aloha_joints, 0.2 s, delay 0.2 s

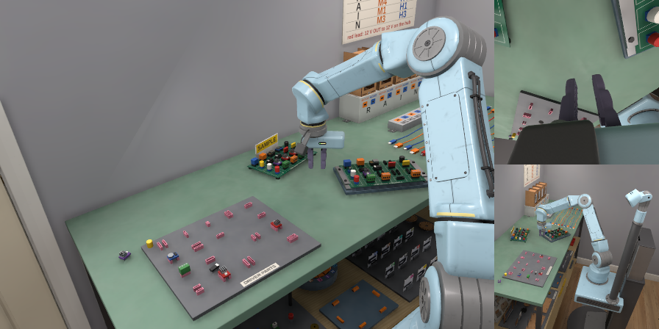R joints 49 37 47 96 -51 72 37, 555 -159 85, 0 0 -100, -75 -66 0, 20. Torso joints 437. Base. Camera -110 469 577, 75 -47 -47, -57 -82 -8
[0.852, 0.649, 0.828, 1.673, -0.886, 1.249, 0.646, 0.28, 0.437, 0.000, 0.000, 0.000]

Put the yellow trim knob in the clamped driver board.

[0.629, 0.631, 0.799, 1.690, -0.856, 1.229, 1.048, 0.28, 0.438, 0.000, 0.000, 0.000]
